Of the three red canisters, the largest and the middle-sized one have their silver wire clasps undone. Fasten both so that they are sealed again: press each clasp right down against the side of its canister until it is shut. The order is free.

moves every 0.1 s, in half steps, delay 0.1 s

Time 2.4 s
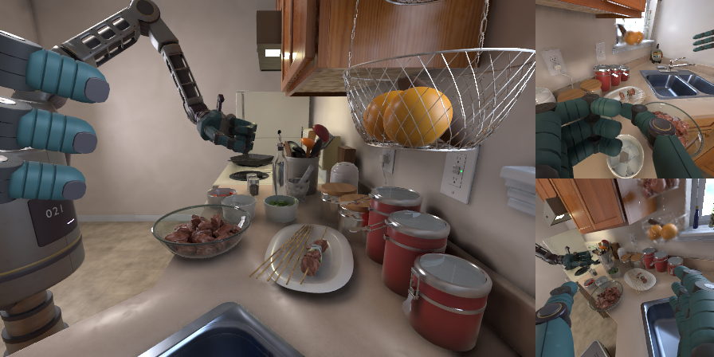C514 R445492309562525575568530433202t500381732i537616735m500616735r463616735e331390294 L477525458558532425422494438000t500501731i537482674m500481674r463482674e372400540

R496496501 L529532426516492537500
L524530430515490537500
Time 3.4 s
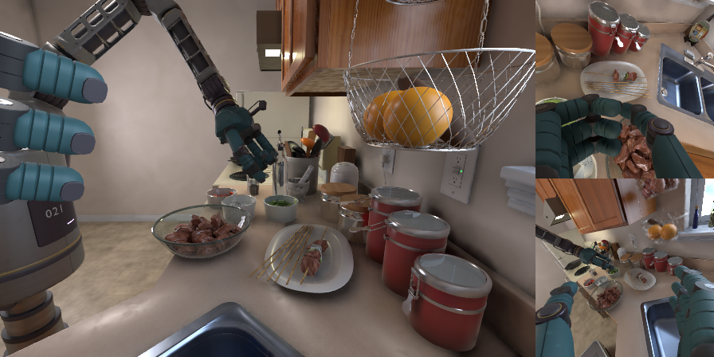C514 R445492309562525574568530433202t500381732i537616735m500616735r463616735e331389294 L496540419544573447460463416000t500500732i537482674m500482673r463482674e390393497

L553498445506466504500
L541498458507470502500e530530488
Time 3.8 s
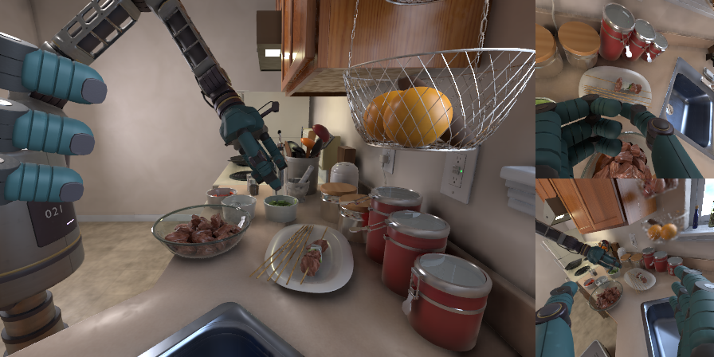C514 R445492309562525575568530433202t500381732i537616735m500616735r463616735e331389294 L505542409551576461480466408000t500500732i537482674m500482673r463482674e395397491

L561488465506472493500e541544479
L569492451508468493500
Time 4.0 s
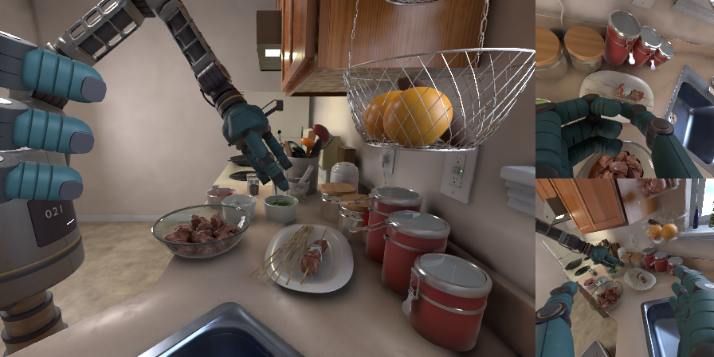C514 R445492309562525574568530433202t500381732i537616735m500616735r463616735e331389294 L512541406556576467488468406000t500500732i537482674m500482673r463482674e398401489

R497498499 L579494445512464491500
L586494445513468489500
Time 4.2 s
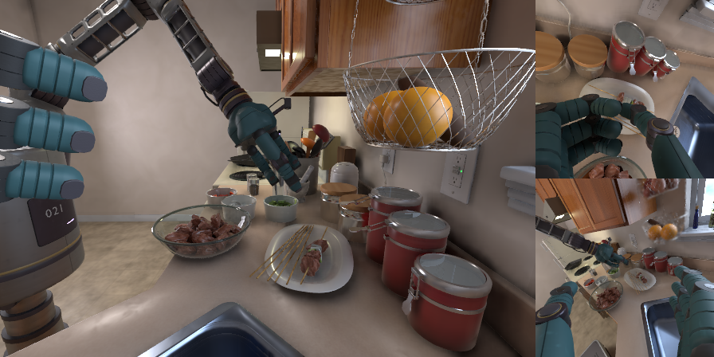C514 R445492309562525574568530433202t500381732i537616735m500616735r463616735e331389294 L520541400560577478500472404000t500500732i537482674m500482673r463482674e403405480

L583494450511478489500
L577496461507486491500
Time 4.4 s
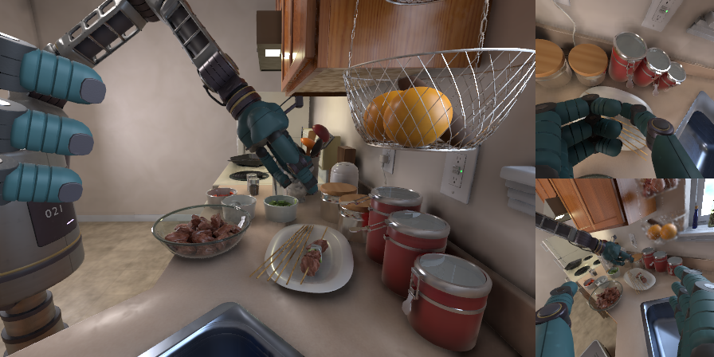C514 R445493308562525575568530433202t500381732i537616735m500616735r463616735e331389294 L529541395564576487508476403000t500500732i537482674m500482673r463482674e407410471

R497494508 L568498476
L555500487
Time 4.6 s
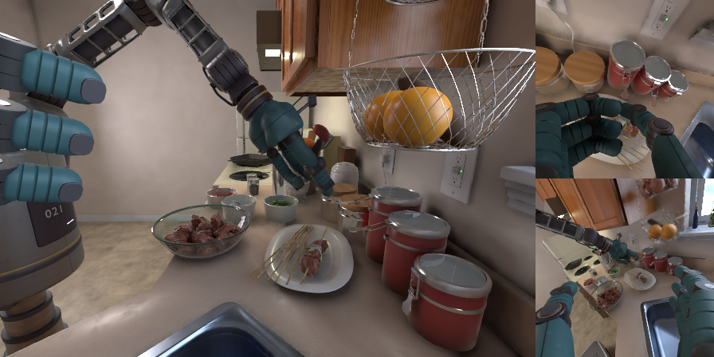C514 R445492309562525574568530433202t500381732i537616735m500616735r463616735e331389295 L536541392564576490511478403000t500500732i537482674m500482673r463482674e410416466

L540500499
L526498501
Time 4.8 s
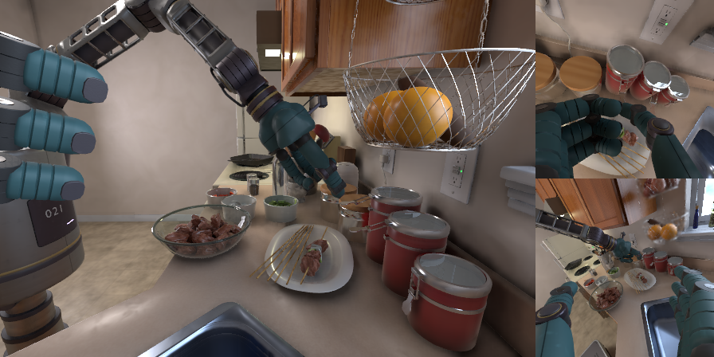C514 R445492309562525574568530433202t500381732i537616735m500616735r463616735e331389295 L541542391565576490511478403000t500500732i537482674m500482673r463482674e411419465

L512496502
hold
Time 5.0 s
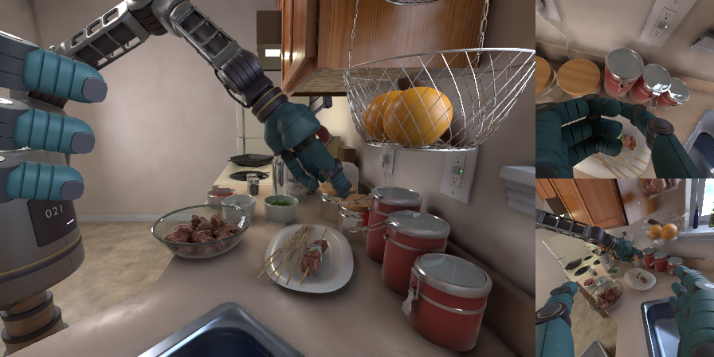C514 R445492309562525574568530433202t500381732i537616735m500616735r463616735e331389295 L543542391565575490510478403000t500500732i537482674m500482673r463482674e412420465

R496496501
hold
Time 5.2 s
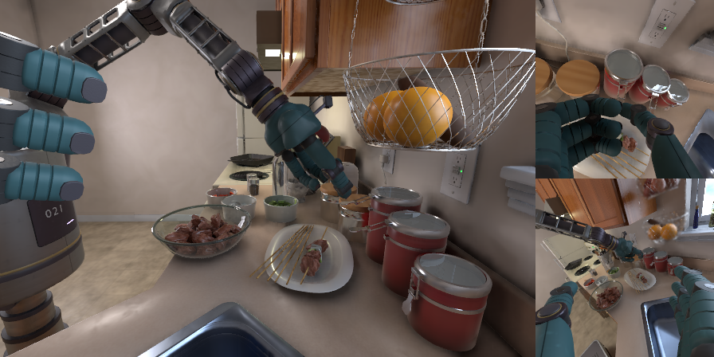C514 R445492309562525575568530433202t500381732i537616735m500616735r463616735e331389294 L543542391566574489510477403000t500500732i537482674m500482673r463482674e412420465

hold
hold
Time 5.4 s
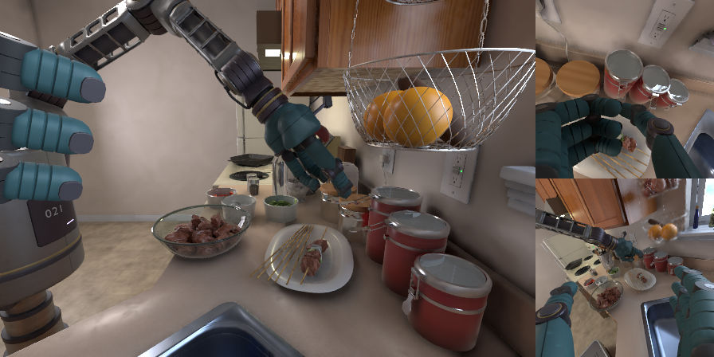C514 R445492309562525575568530433202t500381732i537616735m500616735r463616735e331389294 L543542391566574489510477403000t500500732i537482674m500482673r463482674e412420465

L497494503
L495492504
hold
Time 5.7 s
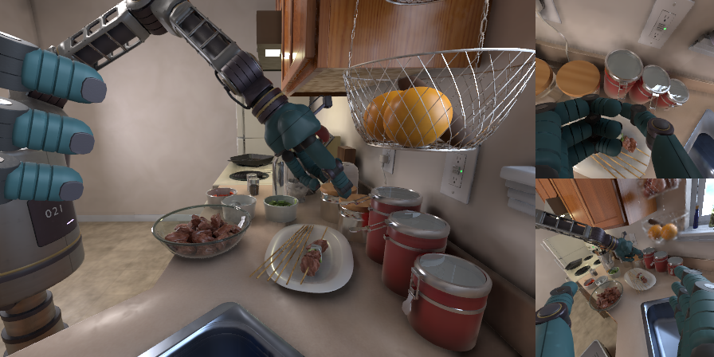C514 R445492309562525575568530433202t500381732i537616735m500616735r463616735e331389294 L543541391566574489510477403000t500500732i537482674m500482673r463482674e412420465

R497496503
hold
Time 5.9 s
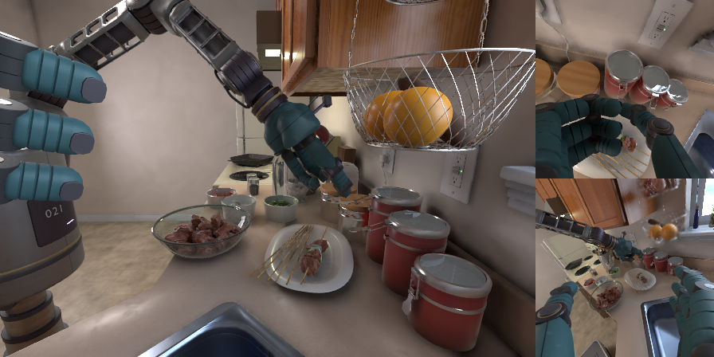C514 R445492309562525575568530433202t500381732i537616735m500616735r463616735e331389294 L543541392566574489510477403000t500500732i537482674m500482673r463482674e412420465

hold
L496508501
L494522502
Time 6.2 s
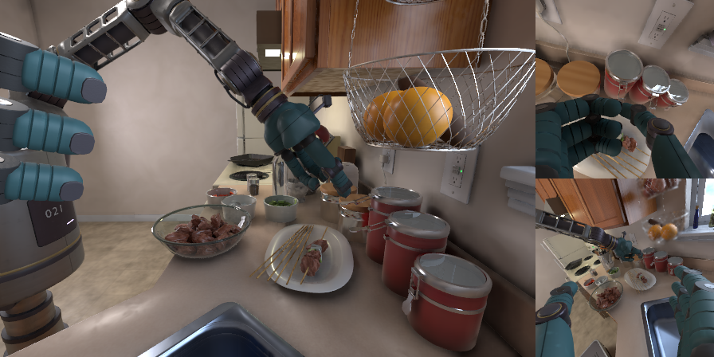C514 R445492309562525575568530433202t500381732i537616735m500616735r463616735e331389294 L543541391566574489510477403000t500500732i537482674m500482673r463482674e412420465

L497538503
L506546504500500500500
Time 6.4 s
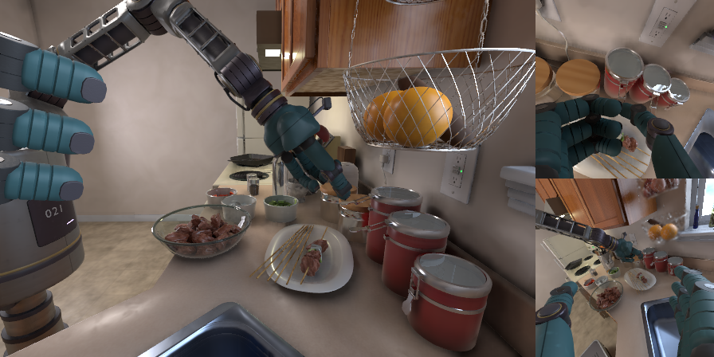C514 R445492309562525575568530433202t500381732i537616735m500616735r463616735e331389294 L543544391566574489510477403000t500500732i537482674m500482673r463482674e412421464

L514552503
L523548504
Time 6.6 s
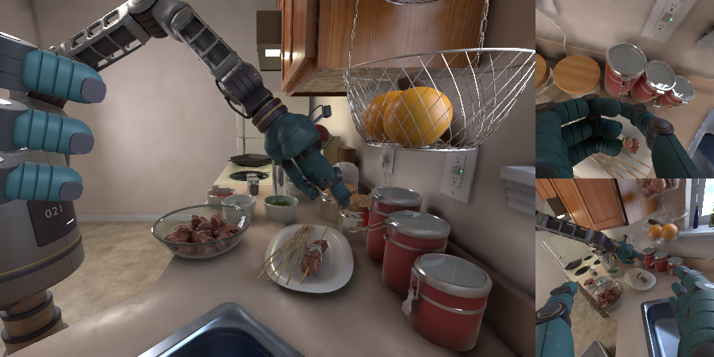C514 R445492309562525575568530433202t500381732i537616735m500616735r463616735e331389294 L544550392566575489510477403000t500500732i537482674m500482673r463482674e415426463

L527540504
L533530507
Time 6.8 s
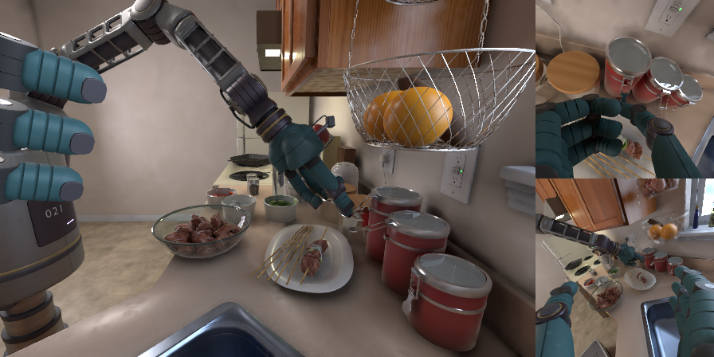C514 R445492309562525575568530433202t500381732i537616735m500616735r463616735e331389295 L546556392565575490510478403000t500500732i537482674m500482673r463482674e417431462

L532520505
L527512504
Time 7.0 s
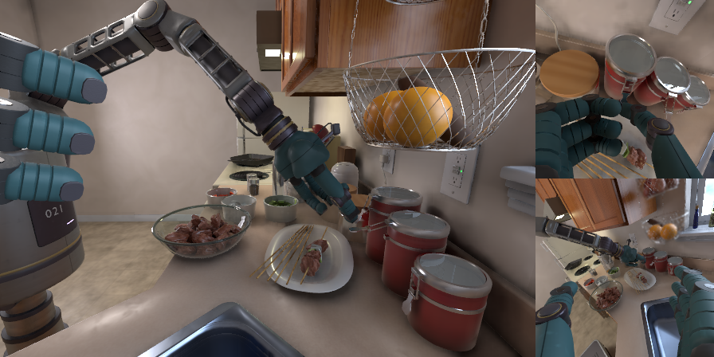C514 R445492309562525575568530433202t500381732i537616735m500616735r463616735e331389295 L550559392565575490510478403000t500500732i537482674m500482673r463482674e418436461

L523502504
L524496506
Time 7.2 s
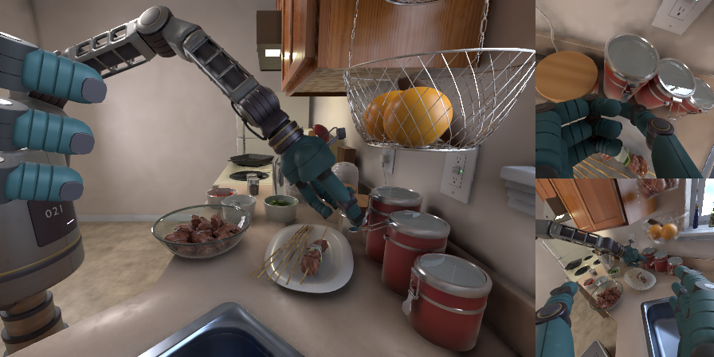C514 R445492309562525575568530433202t500381732i537616735m500616735r463616735e331389295 L552561392565575489510478403000t500500732i537482674m500482673r463482674e419438461

L526496505
L526498505
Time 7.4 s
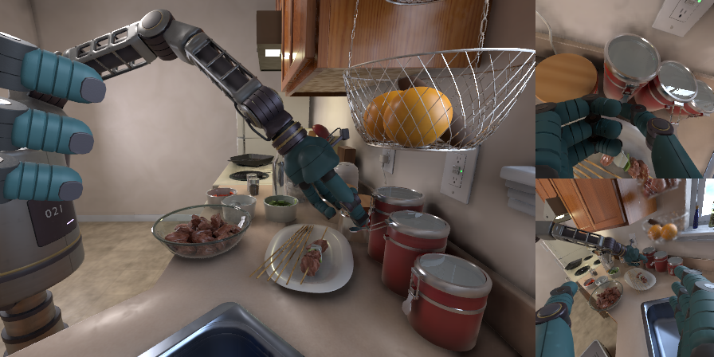C514 R445492309562525575568530433202t500381732i537616735m500616735r463616735e331389294 L555561392565575489510478403000t500499732i537482674m500482673r463482674e420441461

L521498505
L518498502
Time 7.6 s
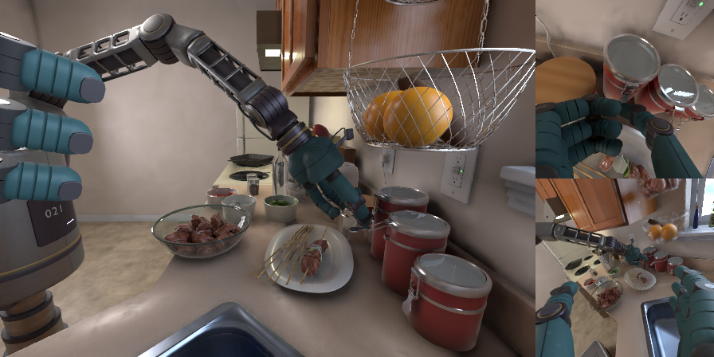C514 R445492309562525575568530433202t500381732i537616735m500616735r463616735e331389294 L557561392565575489510478403000t500498731i537482674m500482673r463482674e420443461

L513500501t500504503
Lt500506504
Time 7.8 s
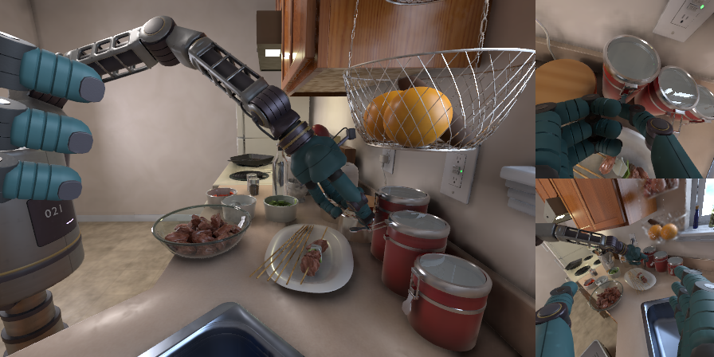C514 R444492309562525575568530433202t500381732i537616735m500616735r463616735e331389294 L558560392565575489510477403000t500495729i537482674m500482673r463482674e421444461

Lt500508505
Lt500510506
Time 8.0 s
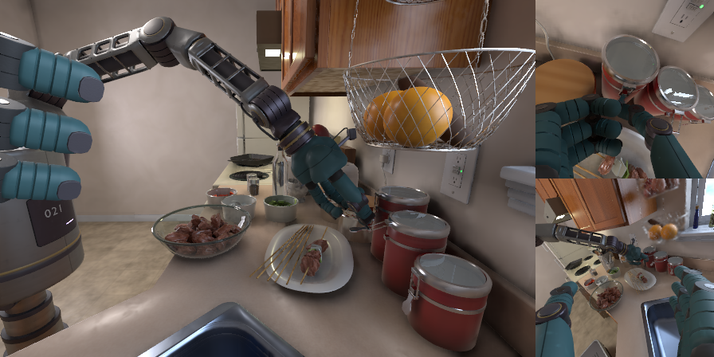C514 R444492309562525575568530433202t500381732i537616735m500616735r463616735e331389294 L558560392565575490510478403000t500494728i537482674m500482673r463482674e421444460

Lt500511506
Lt500512507
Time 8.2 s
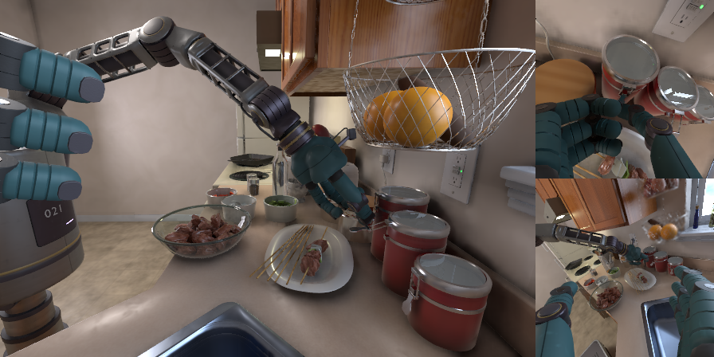C514 R444492309562525575568530433202t500381732i537616735m500616735r463616735e331389294 L558560392565575490511477403000t500494729i537482674m500482673r463482674e421444460

L501498502t500513507
L479496495t500514508
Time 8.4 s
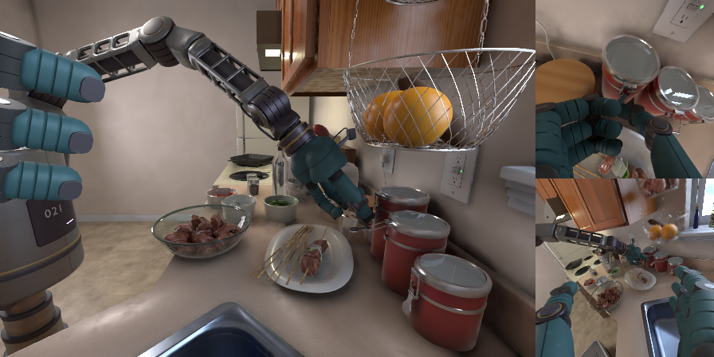C514 R444492309562525575568530433202t500381732i537616735m500616735r463616735e331389294 L558560392565575490511477403000t500495729i537482674m500482673r463482674e421444460

L450490487502502499500t500513507
L418474478503502501500
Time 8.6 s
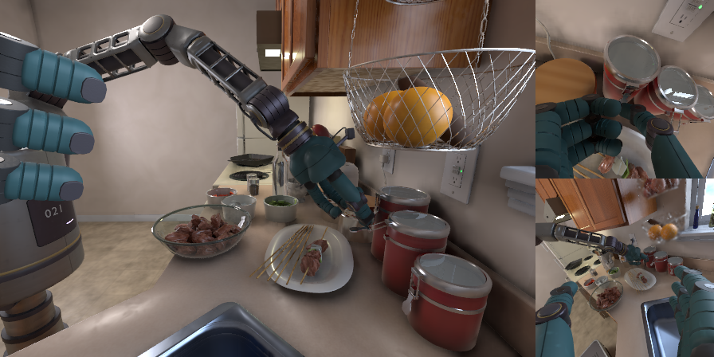C514 R445492309562525575568530433202t500381732i537616735m500616735r463616735e331389294 L557560392566575490510477403000t500502733i537482674m500482673r463482674e420442460

L405452466505502502500t500497498
L416434449506502504500t500492496
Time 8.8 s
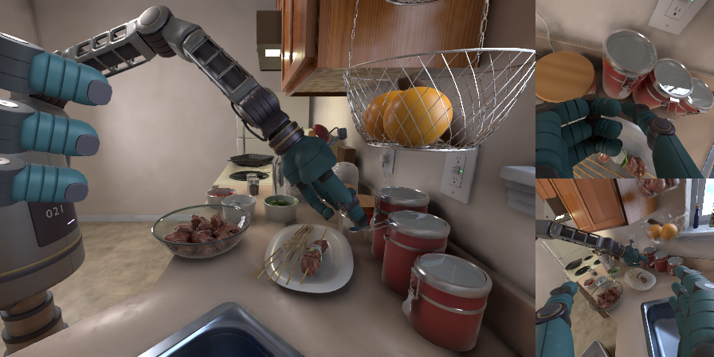C514 R445493309561525575568530434202t500381732i537616735m500616735r463616735e331389294 L550559390566575489510478403000t500508737i537482674m500482673r463482674e418435459

R496496501 L443434432506502504500t500492496
L478452423506502504500
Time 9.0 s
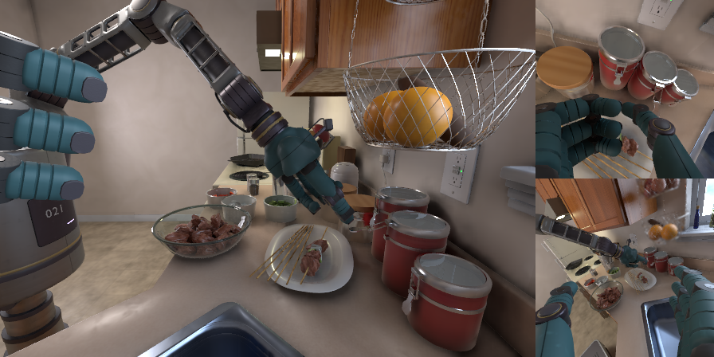C514 R444492309561525575569530434202t500381732i537616735m500616735r463616735e331389294 L541553385566575490508479403000t500505735i537482674m500482673r463482674e414426458

L502474422506502504500
L509490436
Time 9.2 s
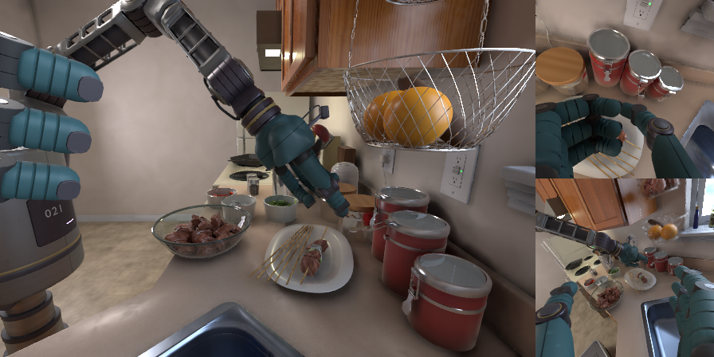C514 R445492309562525575568530433202t500381732i537616735m500616735r463616735e331389294 L538547375565576491508482402000t500501733i537482674m500482673r463482674e413427451

L505494459501500502500
L500494485
